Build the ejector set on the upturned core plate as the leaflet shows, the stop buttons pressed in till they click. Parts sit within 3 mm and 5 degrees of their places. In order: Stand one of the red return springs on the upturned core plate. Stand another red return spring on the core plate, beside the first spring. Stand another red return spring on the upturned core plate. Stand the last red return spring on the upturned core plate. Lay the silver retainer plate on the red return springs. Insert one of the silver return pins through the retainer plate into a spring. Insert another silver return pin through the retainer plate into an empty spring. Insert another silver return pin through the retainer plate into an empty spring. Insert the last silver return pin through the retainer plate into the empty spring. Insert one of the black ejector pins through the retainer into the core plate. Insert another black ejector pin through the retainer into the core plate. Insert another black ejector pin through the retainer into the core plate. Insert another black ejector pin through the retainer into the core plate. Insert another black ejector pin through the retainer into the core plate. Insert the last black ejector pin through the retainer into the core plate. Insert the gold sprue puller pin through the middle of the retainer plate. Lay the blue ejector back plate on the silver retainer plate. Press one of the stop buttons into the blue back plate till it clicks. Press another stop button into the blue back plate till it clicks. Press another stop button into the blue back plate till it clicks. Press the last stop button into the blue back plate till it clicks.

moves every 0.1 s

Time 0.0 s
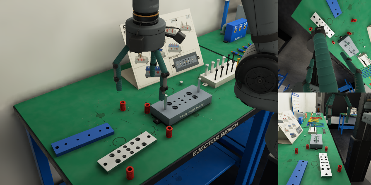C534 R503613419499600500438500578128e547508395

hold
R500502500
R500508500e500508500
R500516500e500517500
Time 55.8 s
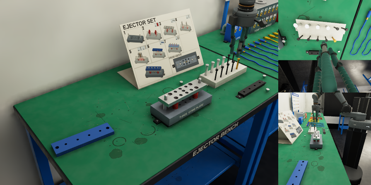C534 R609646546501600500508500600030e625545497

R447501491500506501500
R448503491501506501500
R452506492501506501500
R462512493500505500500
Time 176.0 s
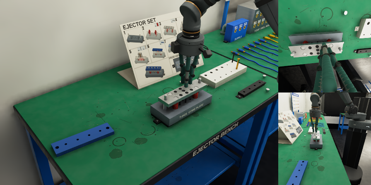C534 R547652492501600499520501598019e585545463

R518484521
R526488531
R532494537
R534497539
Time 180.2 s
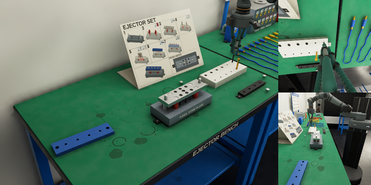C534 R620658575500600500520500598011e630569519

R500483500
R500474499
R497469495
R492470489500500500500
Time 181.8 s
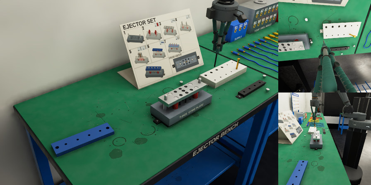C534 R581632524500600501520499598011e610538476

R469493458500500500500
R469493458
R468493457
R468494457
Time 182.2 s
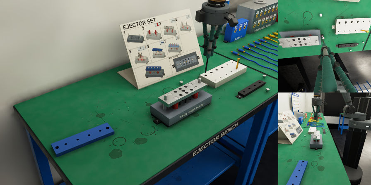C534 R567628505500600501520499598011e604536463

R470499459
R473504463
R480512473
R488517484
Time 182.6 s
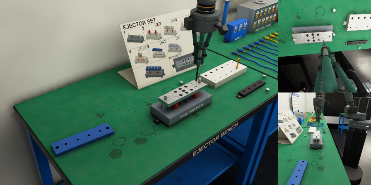C534 R556629491500600501520499598011e598536455

R494514493
R498508498
hold
R501501500
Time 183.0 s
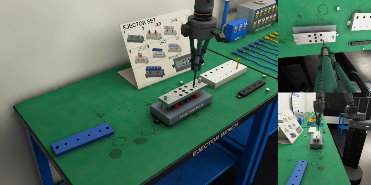C534 R554635488500600500520500598011e596537455

hold
hold
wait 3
R499500500
R497500498
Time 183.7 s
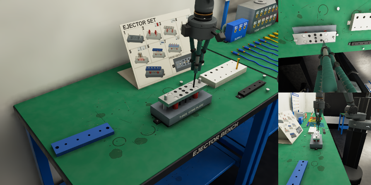C534 R554635488500600500520500598011e596537455

R496500497
R495501496500500499500
R496502497
R496503498
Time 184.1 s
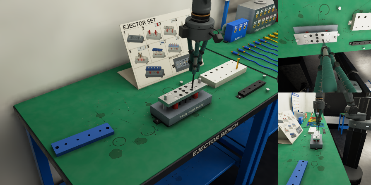C534 R552635486501600500520499598011e595537454

R498503498
R499504499
R500505500
R500506500
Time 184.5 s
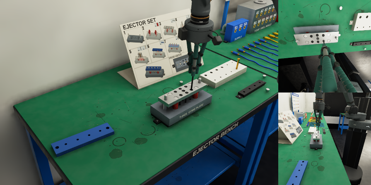C534 R552637486501600500520500598011e594538455

R500506500
hold
hold
hold
R500502500
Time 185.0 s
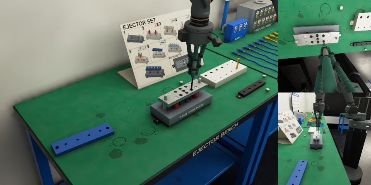C534 R552639486501600500520500598011e593538455

R500506500
R500512500
R500517500
R500521500
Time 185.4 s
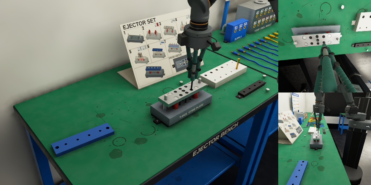C534 R552643486501600500520500598011e591539456

R500522500
R500521500
R500519500
R500513500
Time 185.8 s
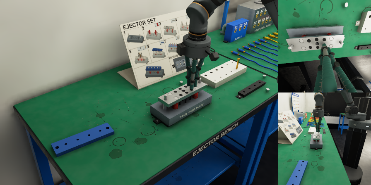C534 R552653486501600500520500598011e588542459

R500507499500500501510
R500503500500500500508
hold
hold
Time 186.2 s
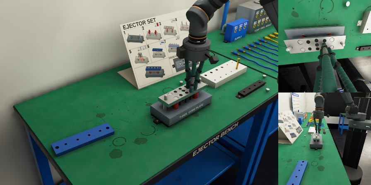C534 R552655486501600500520500598019e587543459

hold
hold
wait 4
R500497500
R500494500
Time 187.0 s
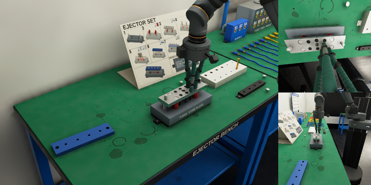C534 R552654486501600500520500598019e587543459

R504488504
R509483510500500500508
R519483520
R528488529
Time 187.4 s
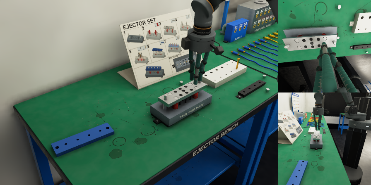C534 R558647492501600501520499598026e592540460

R534494535499500500500
R535498538
R536500539
R536500539
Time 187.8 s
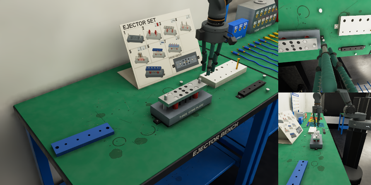C534 R573646509500600500520500598027e601539469

R536500539
R537500539
R537500539
R536501538
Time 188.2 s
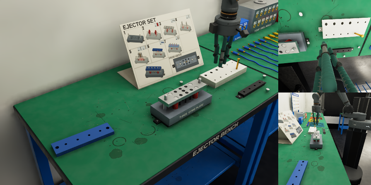C534 R588646524500600500520500598027e610540480

R536501538
R536500539
R536500539
R536501538
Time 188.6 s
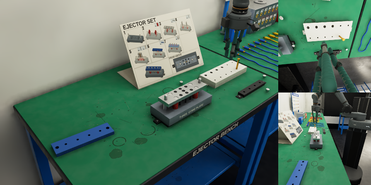C534 R606647542500600500520500598027e619544492

R535503537501499501500
R532505535
R526509528
R517512519
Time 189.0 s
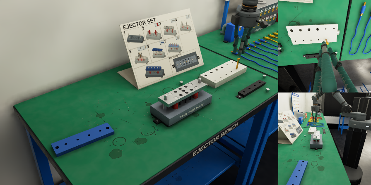C534 R618649555499600500519500598027e628550503

R508510510
R502506504
hold
R500501499
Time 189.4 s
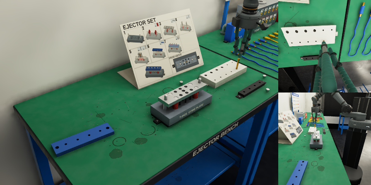C534 R620652558499600500519500598027e629552506

hold
R500500500
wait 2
R500502500
R500505500
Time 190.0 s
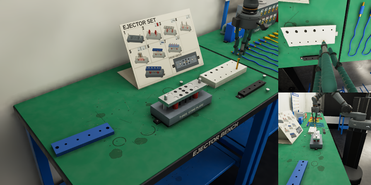C534 R620652558499600501519500598027e629552505

R500510500
R500514500
R500512500
R500506500499500500473
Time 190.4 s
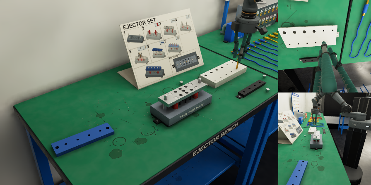C534 R620657557500600500519500598027e629554507

R500502500
hold
hold
hold
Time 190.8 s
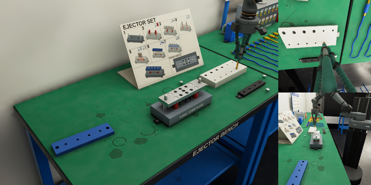C534 R620658558500600500519501598013e629554508

hold
hold
hold
R500498500
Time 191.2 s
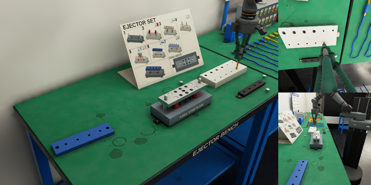C534 R620658557500600500519501598012e629554508

R500494500
R500485500
R500476499
R497472497
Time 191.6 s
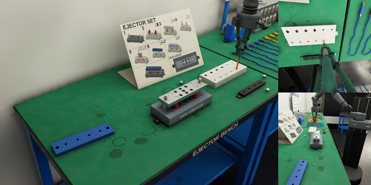C534 R620650557499600500519500598012e629552505

R493473493
R483477483500501499500
R474481474
R467485468
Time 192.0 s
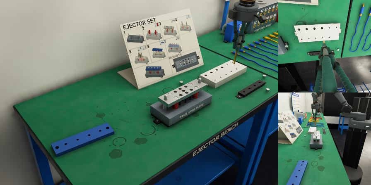C534 R611640549500600501520499598012e626546497

R465488465
R464490464
R464491464
R463491464
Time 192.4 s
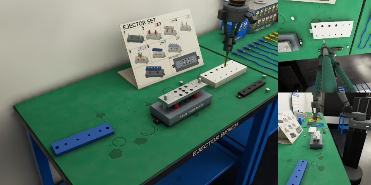C534 R597637535500600500520500598012e617540484

R463491464
R463491464
R464491464
R464491464
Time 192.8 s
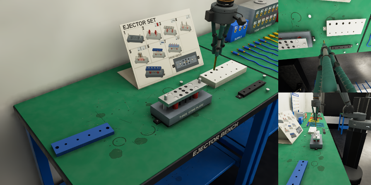C534 R579632518500600500520500598012e610537473

R464491465
R463491464500500500500
R463491465
R463492464
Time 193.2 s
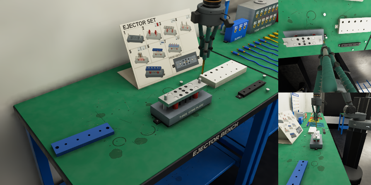C534 R563628502501600500520500598012e603536463

R464494465500500501500
R466500467
R470507471
R479515480
